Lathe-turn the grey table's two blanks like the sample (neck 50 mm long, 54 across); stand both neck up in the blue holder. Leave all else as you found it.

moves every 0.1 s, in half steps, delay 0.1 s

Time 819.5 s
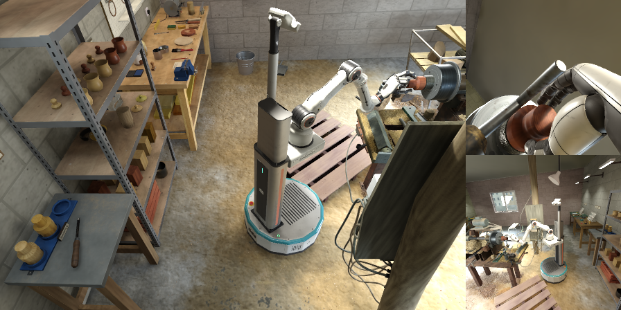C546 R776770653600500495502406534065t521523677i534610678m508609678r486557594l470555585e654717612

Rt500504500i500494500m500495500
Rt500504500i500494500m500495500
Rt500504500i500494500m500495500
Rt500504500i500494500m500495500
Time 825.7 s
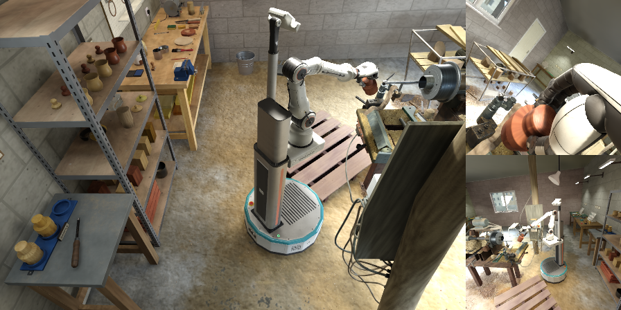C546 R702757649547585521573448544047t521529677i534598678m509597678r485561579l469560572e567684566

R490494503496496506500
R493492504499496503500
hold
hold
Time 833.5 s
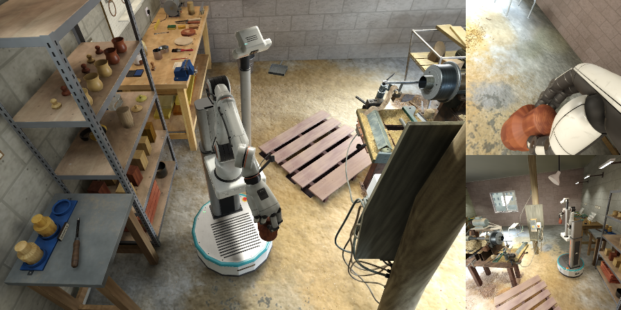C546 R519757401500600499545499410047t521530676i534599678m509598678r485561579l469560572e475681529

B534502421
Rt503530493 B535502420
B535502419
B536502417
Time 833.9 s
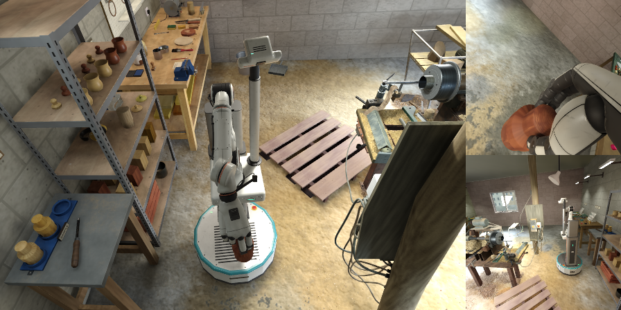C546 R487757377500600499519499402047t521530676i534599678m509598678r485561579l469560572e480681510

B536502416
B537502415
B537501415
B537501414
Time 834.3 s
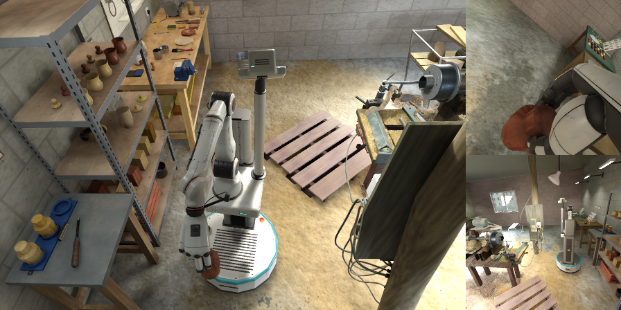C546 R452757364500600499493499400047t521530676i534599678m509598678r485561579l469560572e479681494

B536502416
B537502415
B537502415
B536502416
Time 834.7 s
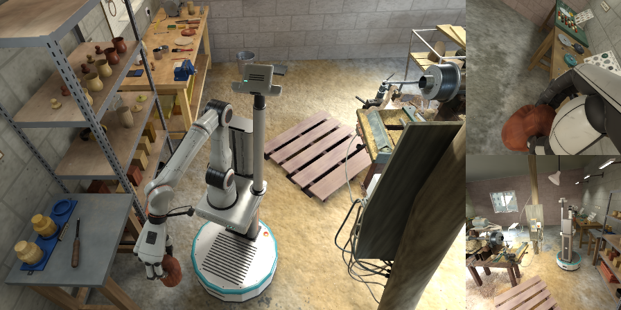C546 R414757360499600499467499406047t521530676i534599678m509598678r485561579l469560572e473681479

B535502418
B535502420
B534502421
B533502424
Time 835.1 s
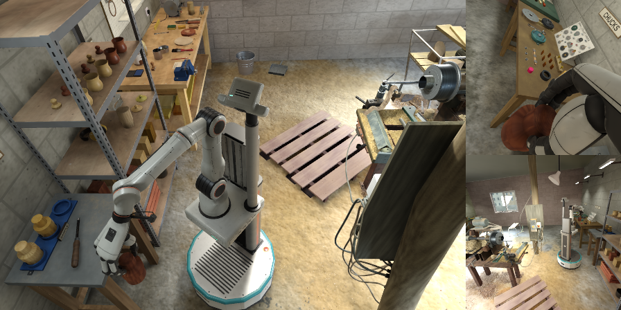C546 R377757365499600499445499417047t521530676i534599678m509598678r485561579l469560572e465681466

B532502426
B530502430
B529502432
B528502435
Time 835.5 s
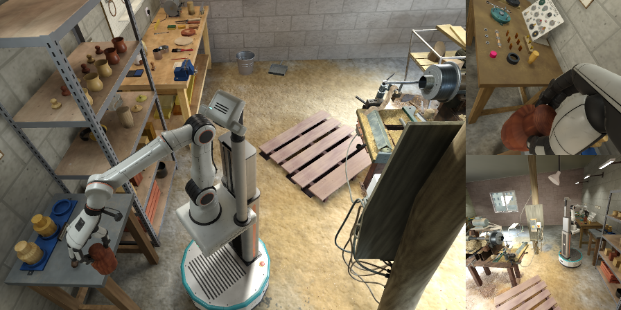C546 R347758377499600499428499431047t521530676i534599678m509598678r485561579l469560572e455681456

B527502438
B525502442
B524502445
B521502451
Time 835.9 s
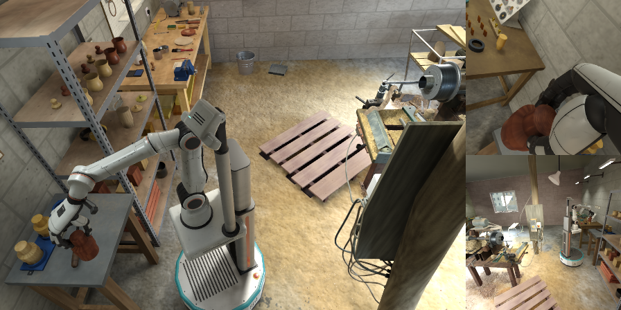C546 R324757393499600500416499446047t521530676i534599678m509598678r485561579l469560572e446681450

B520502454
B518501458
B516501463
B513501468
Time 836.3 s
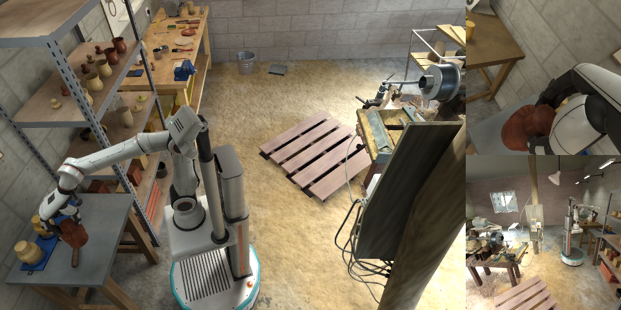C546 R310757406499600500410499457047t521530676i534599678m509598678r485561579l469560572e438681447

B512502473
B510501478
B508501483
B505501487
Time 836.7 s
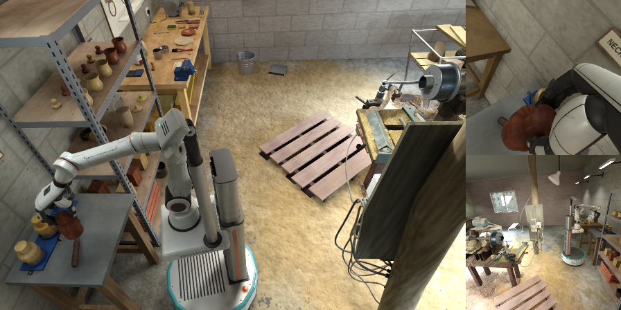C546 R303757414499600500407499464047t521530676i534599678m509598678r485561579l469560572e435681446

B503501492
hold
hold
R498498505
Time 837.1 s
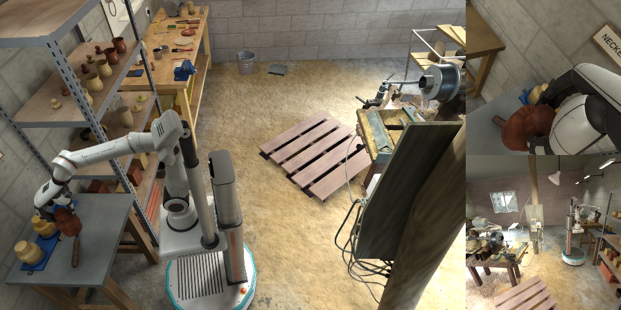C546 R301757417499600500406499467047t521530676i534599678m509598678r485561579l469560572e433681445

R482504518501504497500
R464512536500508496500
R446522552501510493500
R434528565501512493500
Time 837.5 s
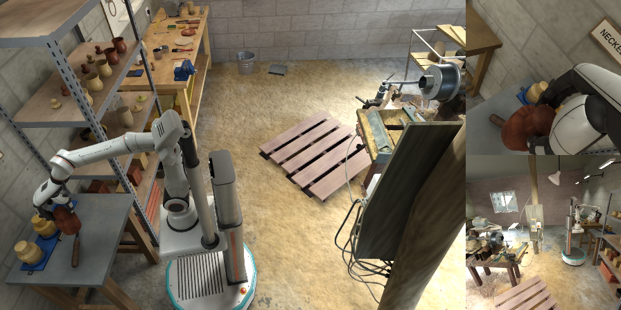C546 R296760422501600500405501470047t521530676i534599678m509598678r485561579l469560572e425680444

R427530568501512493500
R430530569500510496500
R432528568501510497500
R432528568501510497500
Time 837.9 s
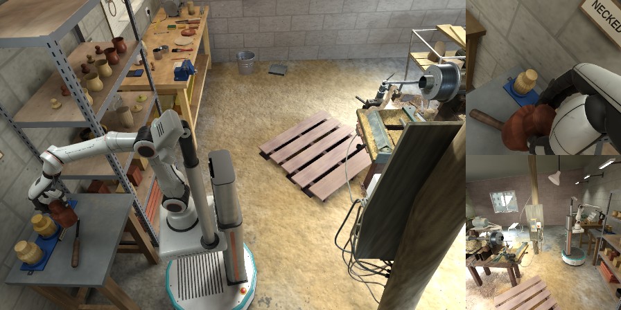C546 R282766435507600500403507477047t521530676i534599678m509598678r485561579l469560572e410680444

R432528568502510499500
R432528568502508499500
R432528568501508502500t504530493
R432528568501508502500
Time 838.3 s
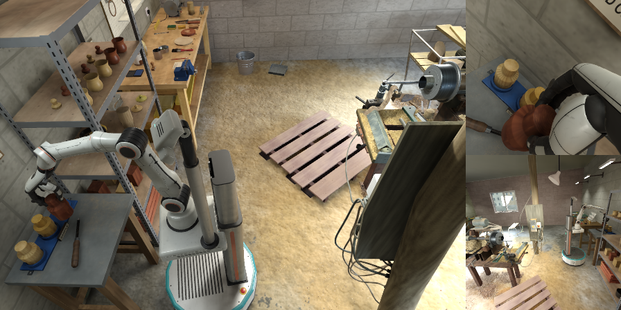C546 R267773450511599499402510484047t521530676i534599678m509598678r485561579l469560572e392684447

R433528568502506504500
R433526568502506504500
R432526566503506505500
R431526567
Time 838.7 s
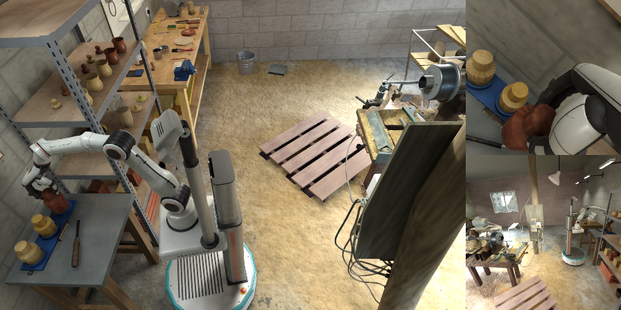C546 R250782467511599499401510489047t522530677i534599678m509598678r485561579l469560572e373695455

R432528566502504508500
R436530564502504508500
R451536550502504508500
R467544532
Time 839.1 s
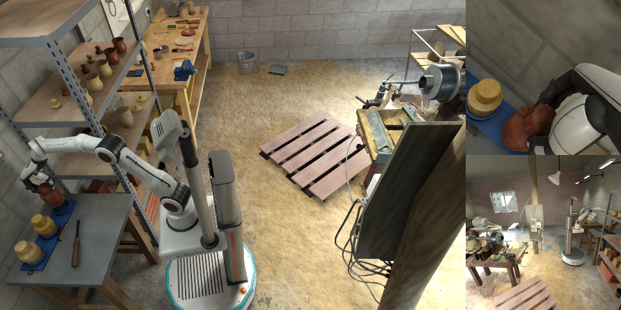C546 R235789481508600499401508492047t522530677i534599678m509598678r485561579l469560572e360706461

R485544514
R496536505
R502518499
hold
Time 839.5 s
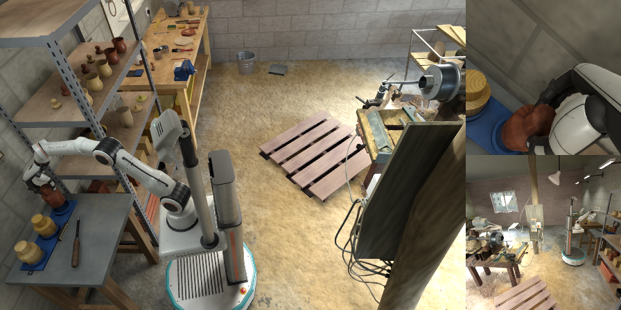C546 R232800485506600500400506492047t522530677i534599678m509598678r485561579l469560572e357709463

hold
R503494496501500502500
hold
Rt502530492
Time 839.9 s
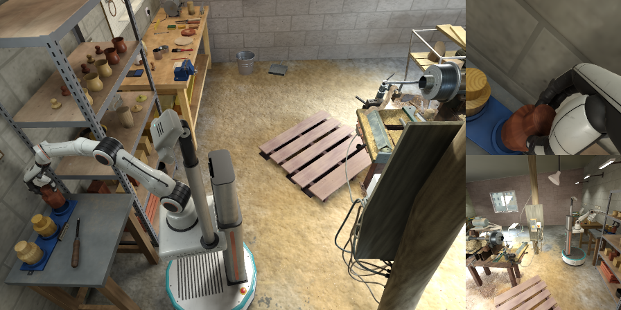C546 R232800485505600500400505493047t522530677i534599678m509598678r485561579l469560572e357709463

hold
hold
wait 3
R504502498
R504512500
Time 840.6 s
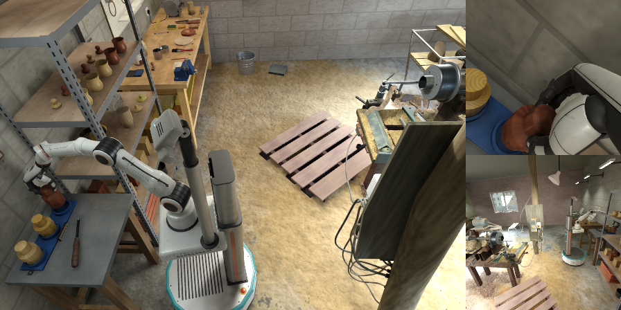C546 R232800484505600500400505493047t522530676i534599678m509598678r485561579l469560572e358709463

R504522500
R503524501
R504522500501500502500
R504518500
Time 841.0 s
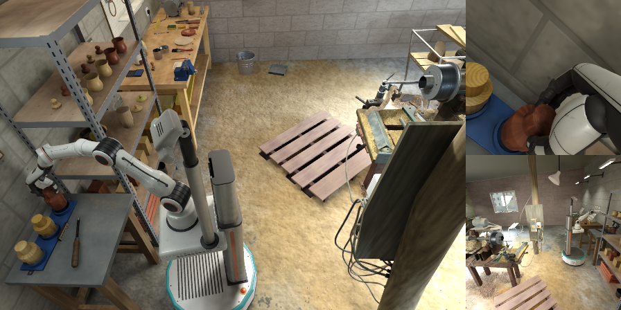C546 R232805485505600500400505492047t522530676i534599678m509598678r485561579l469560572e357710463

hold
R502498499
hold
hold
R504498498t501530493
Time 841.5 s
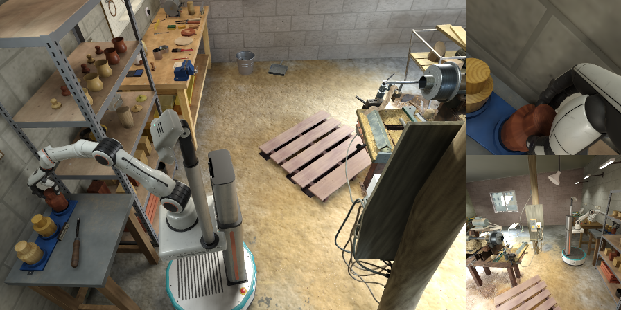C546 R232807485504600500400504493047t522530676i534599678m509598678r485561579l469560572e357710463

R504502498
R502504499
R503504501
R503502501
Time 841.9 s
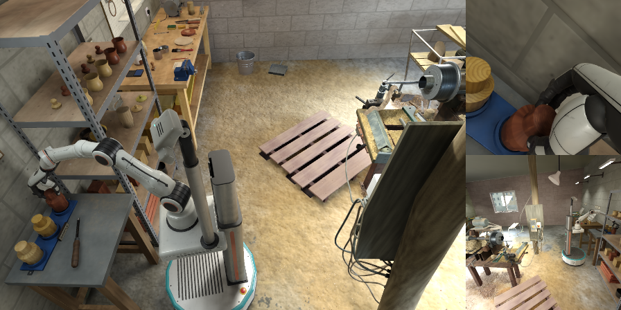C546 R232809485504600501400504492047t521530676i534599678m509598678r485561579l469560572e356710463

R502502499
R502504499
R502504499
R502502499
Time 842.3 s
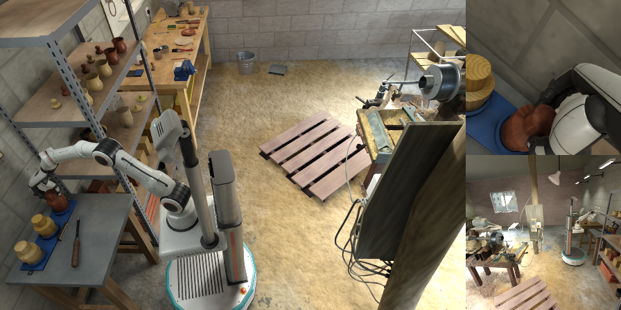C546 R232811485504600500400504492047t521530676i534599678m509598678r485561579l469560572e356711463

R502502499
R504504498
R504504498499498503500
R502502499
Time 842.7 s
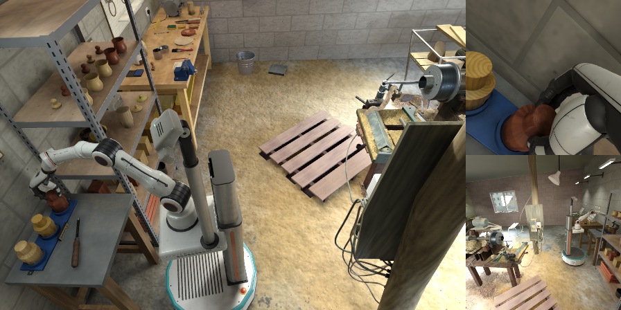C546 R232812485504600500400504492047t521530676i534599678m509598678r485561579l469560572e356711463

R503502501500500500500
R502504499
R502504499
R503506501
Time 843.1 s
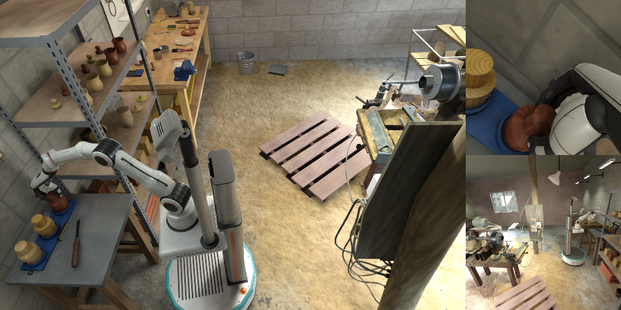C546 R232814485504600500400504492047t521530676i534599678m509598678r485561579l469560572e355712464

R503508501
R503510501
hold
hold
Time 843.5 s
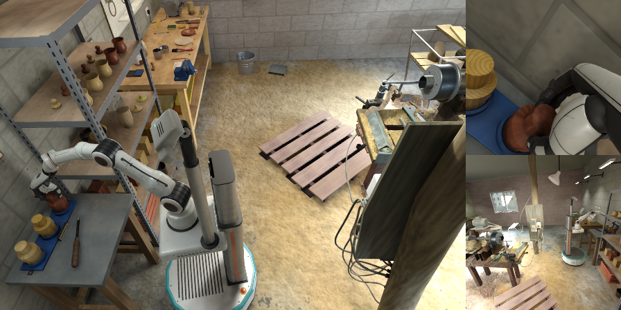C546 R232814484504600500400504492047t521530676i534599678m509598678r485561579l469560572e355712463

R502496499
hold
hold
hold
R502496499t503530492i498484496m499488496
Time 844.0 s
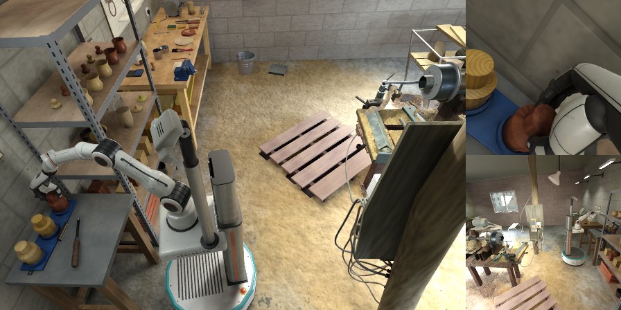C546 R232814484504600500400504492047t521530676i534599678m509598678r485561579l469560572e355712463

hold
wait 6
R502498499t503524495i498487497m500490497r501500500l499500500
Rt501509499i499495499m500496499
Rt500499500i500501500m500501500
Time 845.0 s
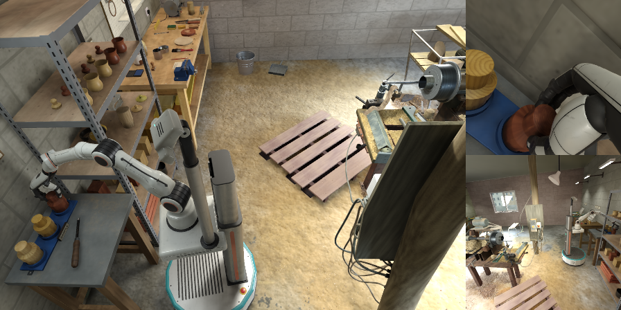C546 R232814484504600500400504492047t522530676i534599678m509598678r486561579l468560572e355712463

Ri500501500m500501500
Rt500499500i500502500m500502500
Rt500498500i500502500m500502500
Rt500496500i500506500m500506500r500499501l501499501
Rt500491500i500511500m500511500r499500505l502496504
Rt500487500i500514500m500515500r499498505l501498504
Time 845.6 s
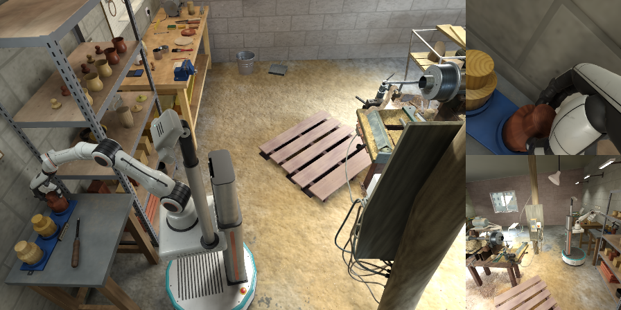C546 R232814484504600500400504492058t521525677i534605679m509604678r486560580l468559573e355712463

Rt500485500i500516500m500517500r500496506l501498508
Rt500486500i500515500m500516500r500498508l501499506
Rt500492500l501500503
Rr500501505l501500502
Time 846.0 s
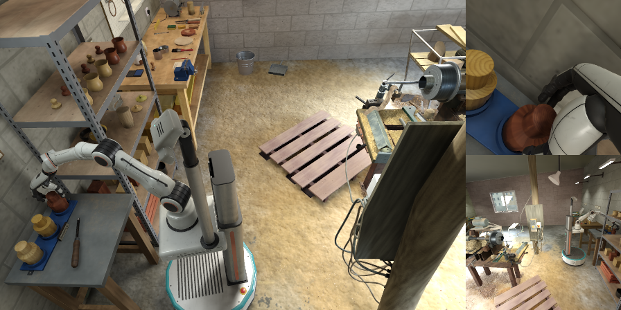C546 R232814484504600500400504492096t521507677i534625679m509625678r486557590l469556581e355712463

Rr500500503l501500503
hold
hold
Rl500500501
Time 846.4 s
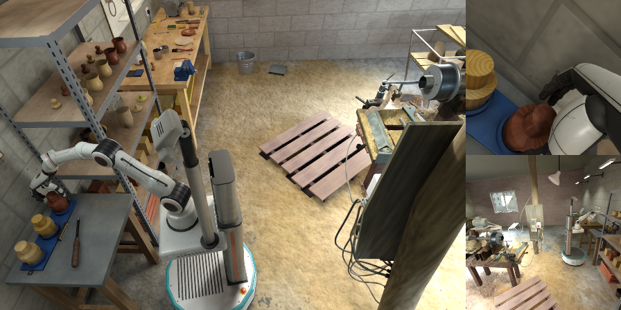C546 R232814484504600500400504492100t521506677i534627679m509627678r486557594l470556584e355712463

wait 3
R503496501
R504486503
R505474504
R505452502
R504432500
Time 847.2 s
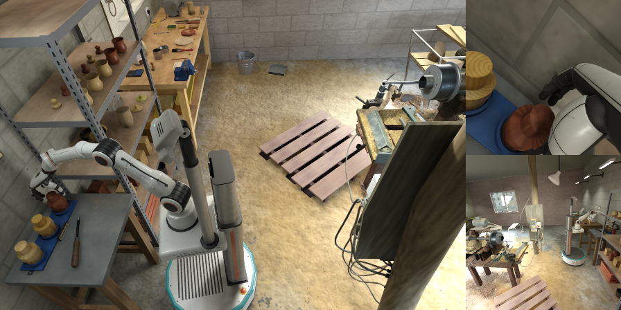C546 R232810485504600500400504492100t521506677i534627679m509627678r486557594l469556584e356710463

R502420499
R502424499500500500500
R502436499
R504452498
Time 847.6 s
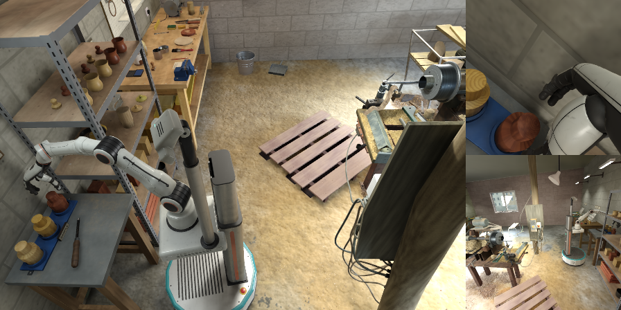C546 R232796485503600500400503492100t521506677i534627679m509627678r486557594l469556584e359707462

R502472499
R502488499
hold
hold
